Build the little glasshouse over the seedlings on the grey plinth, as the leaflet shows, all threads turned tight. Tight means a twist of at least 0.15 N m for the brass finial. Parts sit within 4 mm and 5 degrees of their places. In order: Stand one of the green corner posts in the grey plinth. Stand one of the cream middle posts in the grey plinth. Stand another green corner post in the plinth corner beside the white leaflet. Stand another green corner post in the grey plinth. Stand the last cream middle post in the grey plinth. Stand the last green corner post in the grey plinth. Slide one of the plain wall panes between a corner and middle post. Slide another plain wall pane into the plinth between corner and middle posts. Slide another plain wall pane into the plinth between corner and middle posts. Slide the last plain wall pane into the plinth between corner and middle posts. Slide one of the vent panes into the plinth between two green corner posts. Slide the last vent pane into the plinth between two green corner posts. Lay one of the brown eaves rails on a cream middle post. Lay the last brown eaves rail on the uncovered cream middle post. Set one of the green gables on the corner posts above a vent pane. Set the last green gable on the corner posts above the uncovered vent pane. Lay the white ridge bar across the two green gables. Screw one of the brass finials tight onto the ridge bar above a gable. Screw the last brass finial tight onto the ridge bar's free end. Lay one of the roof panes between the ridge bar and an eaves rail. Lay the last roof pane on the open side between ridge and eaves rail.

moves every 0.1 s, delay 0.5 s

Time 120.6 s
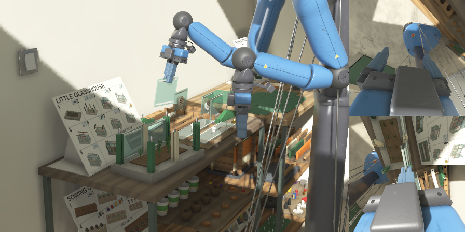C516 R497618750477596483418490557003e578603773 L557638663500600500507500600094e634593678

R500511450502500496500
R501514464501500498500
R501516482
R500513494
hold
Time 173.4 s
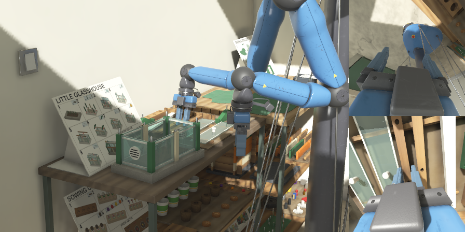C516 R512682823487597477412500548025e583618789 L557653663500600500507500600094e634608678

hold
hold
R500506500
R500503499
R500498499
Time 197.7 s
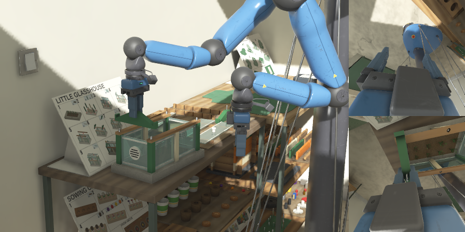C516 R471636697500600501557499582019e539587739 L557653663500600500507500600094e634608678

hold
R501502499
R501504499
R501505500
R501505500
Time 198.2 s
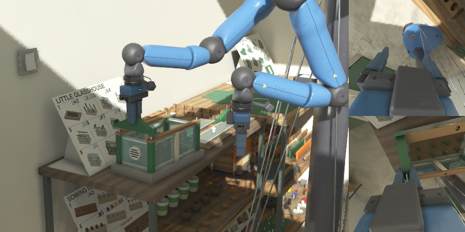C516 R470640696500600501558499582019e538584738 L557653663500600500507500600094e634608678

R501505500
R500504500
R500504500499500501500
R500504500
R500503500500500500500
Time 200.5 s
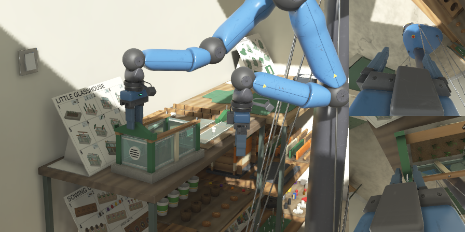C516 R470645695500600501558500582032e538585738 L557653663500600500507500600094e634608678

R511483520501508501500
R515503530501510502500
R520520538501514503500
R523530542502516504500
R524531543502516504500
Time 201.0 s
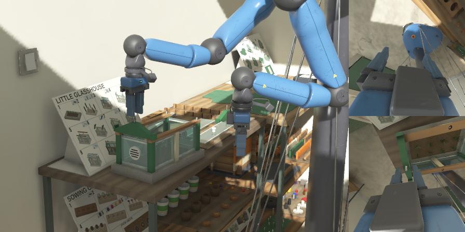C516 R471631696498600501560500580032e538586738 L557653663500600500507500600094e634608678

R522524538502513502500
R516514529502508501500
R510507518501504501500
R504503508
hold
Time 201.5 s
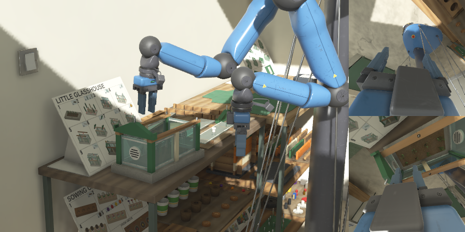C516 R482640718493600504580504560032e554605752 L557653663500600500507500600094e634608678

hold
hold
B499498500
B497493500
B493484500
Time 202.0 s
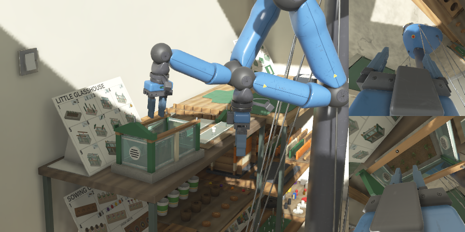C516 R487644727491599506584504554032e560610758 L557653663500600500507500600094e634608678

R501499502500500500500 B489476500
B485469500
B482463500
B481458500
B480457500
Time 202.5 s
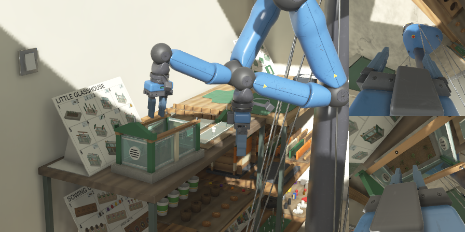C516 R488644728492599506584504554032e561609759 L558653664500600500507500600094e635608679

B480457500
B480458500
B482462500
B485467499
B488473499
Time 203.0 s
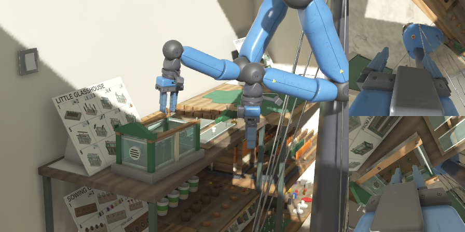C516 R499644747492599506584504554032e570609776 L569653684500600500507500600094e645608697

B491481500
B495489500
hold
hold
hold
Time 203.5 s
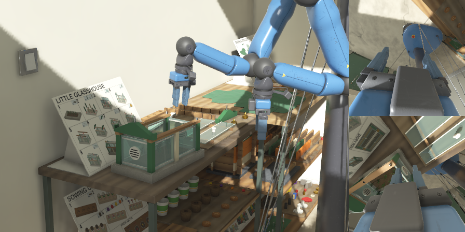C516 R510644768491599506584504554032e582609797 L580653705500600500508500600094e656608718

hold
hold
hold
hold
hold
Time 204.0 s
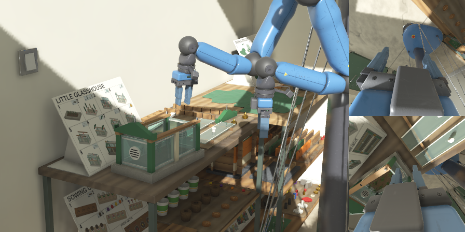C516 R512644771492599506584504554032e585609802 L582653708500600500508500600094e659608723

hold
R505501509500502501500
R512502522500504503500
R520505536500508504500
R525506546501512504500
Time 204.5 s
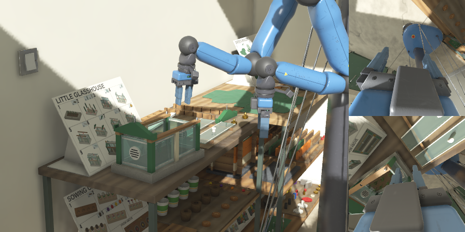C516 R512644772492599506584504554032e585609802 L582653708500600500508500600094e659608723

R528508551502515504500
R528509552503518503500
R529510552504520501500
R529511552505522500500
R530512553505523500500
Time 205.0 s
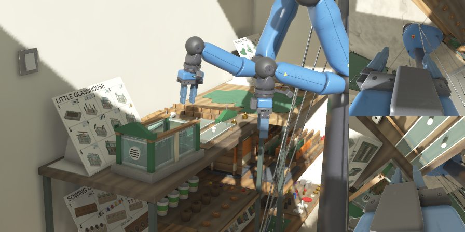C516 R520646786487599508590508543032e596615811 L582653708500600500508500600094e659608723

R530512553505523499500
R531512552505524498500
R531511552505524497500
R531512552505523496500
R531513552504522495500
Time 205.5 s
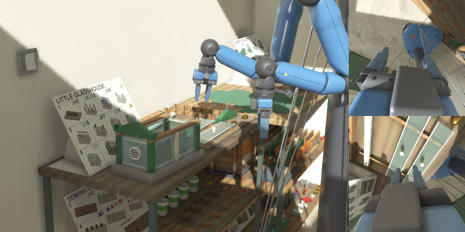C516 R534651812489598518599509511032e612619819 L582653708500600500508500600094e659608723

R532513551504520494500
R531513550503518493500
R526515543502514495500
R520516535502510497500
R512517521502505499500
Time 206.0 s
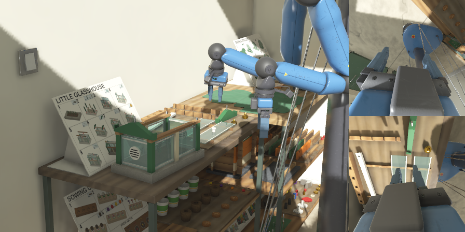C516 R551657841504596527595505468032e626620822 L582653708500600500508500600094e659608723

R505516508
R501510501
hold
hold
R500500500500501500500
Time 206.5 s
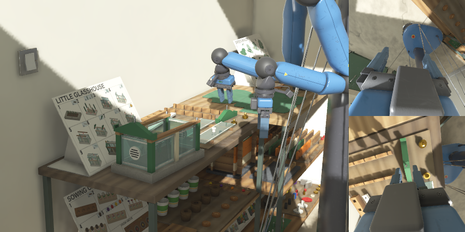C516 R565666864519594528583500444032e629620820 L582653708500600500508500600094e659608723

hold
hold
R499507502500499500500
R498514503501499499500
R499518502
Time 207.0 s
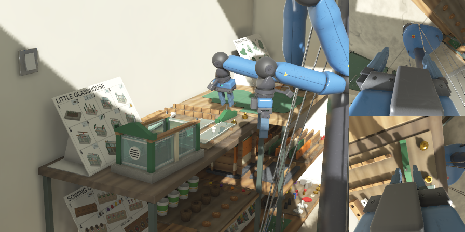C516 R566669865519594528582500443032e629620820 L582653708500600500508500600094e659608723

R500519501500499500500
R501515500
R500509500
hold
hold
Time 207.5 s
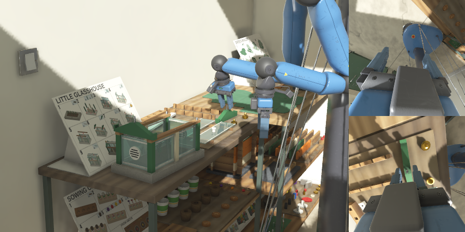C516 R565673865520594529583500444032e628620820 L582653708500600500508500600094e659608723

R500500500500500500468
hold
hold
hold
hold
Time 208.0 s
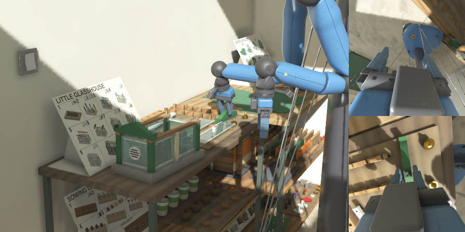C516 R565679866519594529583500444032e628620820 L582653708500600500508500600094e659608723

hold
R500499500
R500495500
R500490500
R501486500
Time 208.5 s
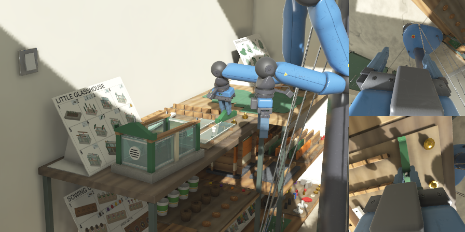C516 R565679866520594529583500445019e628620820 L582653708500600500508500600094e659608723

R500484500
R500487499
R500492500
hold
R500499500
hold
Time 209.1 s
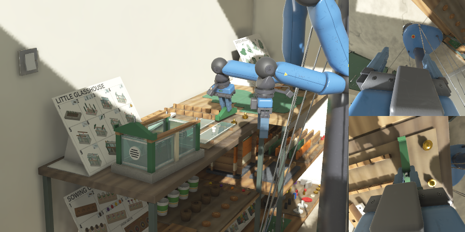C516 R565673866519594529583500444019e629620820 L582653708500600500508500600094e659608723

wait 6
R496492492500498500500
R491484481500495500500
R484481466500490500500
R477480453500486500500
R473479447500482502500
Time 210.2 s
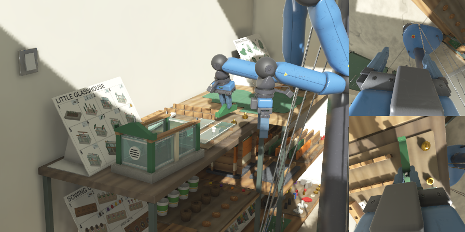C516 R565671865520594529583500445019e628620820 L582653708500600500508500600094e659608723

R472480446500478504500
R471480446500475505500
R470480445499473505500
R470480444499472504500
R471480444500472504500
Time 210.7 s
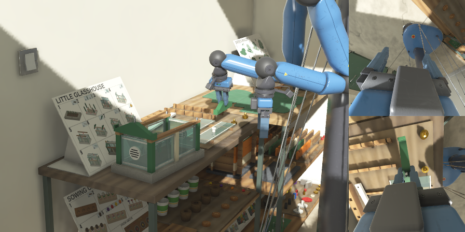C516 R557662849513593533592501460019e627620822 L582653708500600500508500600094e659608723

R471480444500472503500
R471480443501472501500
R471480443501473500500
R471481443501474499500
R472482443501476499500
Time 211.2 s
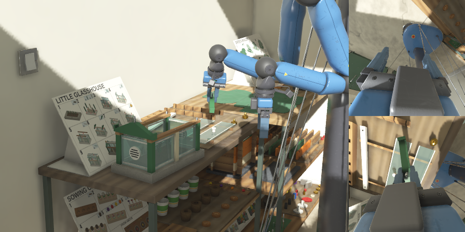C516 R541651818489593534599509509019e620620821 L582653708500600500508500600094e659608723

R473483442502478498500
R473485442502480496500
R473487443502483495500
R476494450502486496500
R481501459501490498500
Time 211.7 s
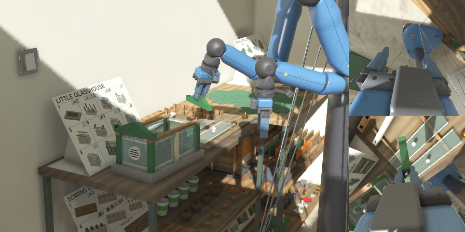C516 R528642790473592527585509552019e607618812 L582653708500600500508500600094e659608723

R489509475500494500500
R495513491
R499509499499499500500
R500503501
hold
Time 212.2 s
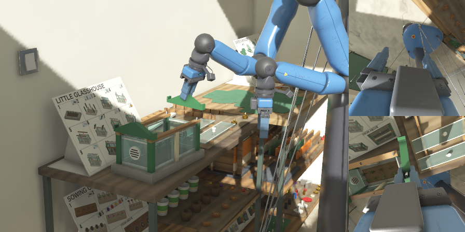C516 R513636757472593522561500579019e587607791 L582653708500600500508500600094e659608723

hold
hold
R500502499
R500504499
R500504499
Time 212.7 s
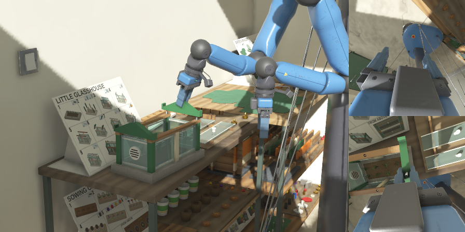C516 R511640753471594520558501582019e586606791 L582653708500600500508500600094e659608723

R500504500
R500504500
R500505500
R500505500
R500504500
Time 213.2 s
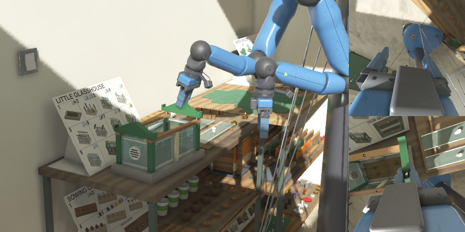C516 R510641753471593520558500582019e586606791 L582653708500600500508500600094e659608723

R500502500
hold
hold
R500501500501499500513
hold
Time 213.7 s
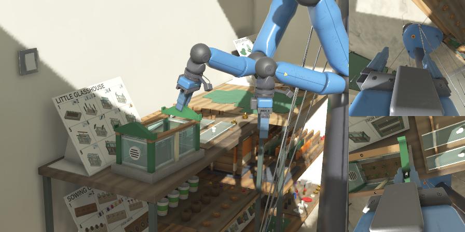C516 R510643753471593520558500582019e587607791 L582653708500600500508500600094e659608723

R500501500500500501500
hold
R500492500
R500480500
R500470502500498500504
R499465506500495499500
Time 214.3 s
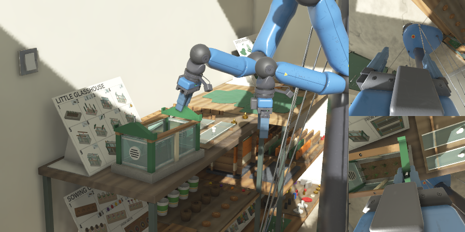C516 R510644753471594520557500582027e587606791 L582653708500600500508500600094e659608723

R497474518499491498500
R495492534499487497500
R493510546499482496500
R492521553499476495500
R492527556499471494500
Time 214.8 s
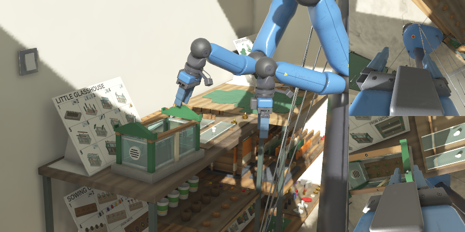C516 R510636753470593520556501583036e586606790 L582653708500600500508500600094e659608723

R493530555499467494500
R493530554500465493500
R493530554502465493500
R493529555503464493500
R493529557503463493500
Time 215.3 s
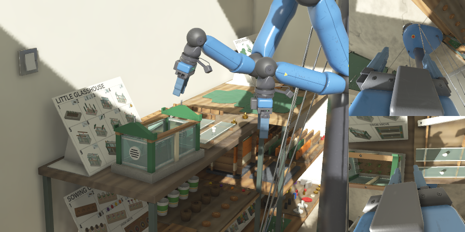C516 R507634772472596509529500596036e588611802 L582653708500600500508500600094e659608723

R492527558504465494500
R491526559505466495500
R490524559505468496500
R489521559505472497500
R488518556505477498500
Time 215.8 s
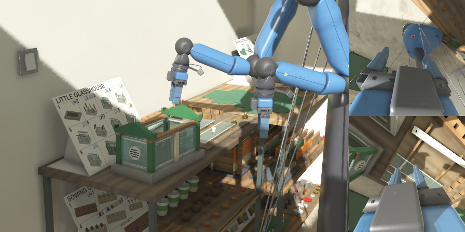C516 R503651803485599495464499593036e589613817 L582653708500600500508500600094e659608723

R489515549505482499500
R491513535503488499500
R495514518502494500500
R498512506
hold
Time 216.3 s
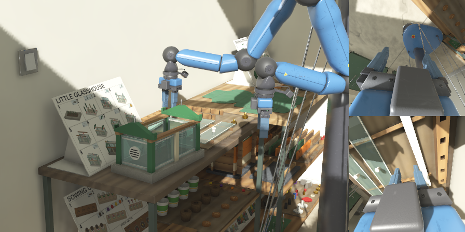C516 R497667839498600497414500552036e576607830 L582653708500600500508500600094e659608723

hold
hold
hold
R501508500500500499500
R501515501
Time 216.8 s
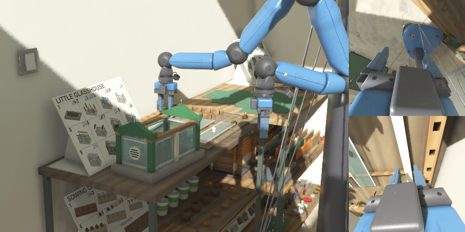C516 R494674852500600500407500538036e572603834 L582653708500600500508500600094e659608723

R501518501
R501519500
R500515500
R500508500500500500500
R500504500
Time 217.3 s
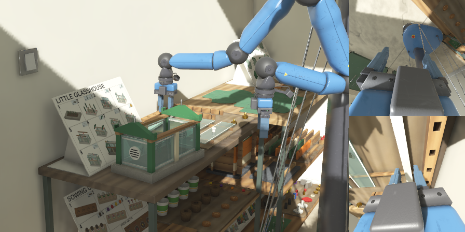C516 R494675851500600500407500538036e571603834 L582653708500600500508500600094e659608723

hold
hold
R501499500500500500464
hold
hold
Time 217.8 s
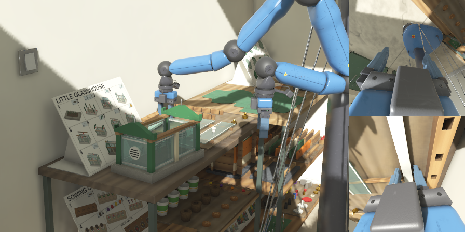C516 R495684852500600500407500538036e568601835 L582653708500600500508500600094e659608723

R500500500
hold
hold
R500499500
R500496500
